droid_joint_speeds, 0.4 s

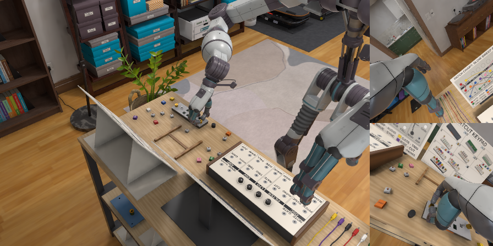R joints 47 55 -59 119 27 -62 53, 594 -201 24, 0 1 -100, 98 17 0, 0, tips 24 43 133, 27 73 135, 9 54 90. L joints 99 64 -60 88 73 -80 20, 771 487 483, 0 0 -100, -100 0 0, 119, tips 22 14 152, 30 -130 154, 6 -130 154. Torso joints 534. Base. Camera 1186 669 936, -38 -65 -66, -86 52 -1

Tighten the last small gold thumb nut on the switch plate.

[-0.10, -0.17, 0.09, 0.05, -0.33, -0.57, 0.65, 1.00, 0.000, 0.007, -0.004, 0.001, -0.006, -0.004, -0.001, 0.000, -0.012, 0.00, 0.00, 0.00, 0.00, 0.00, 0.00, 0.00, 0.00, 0.000, 0.000, 0.000, 0.000, 0.000, 0.000, 0.000, 0.000, 0.000, 0.001, 0.000, 0.000, 0.000]
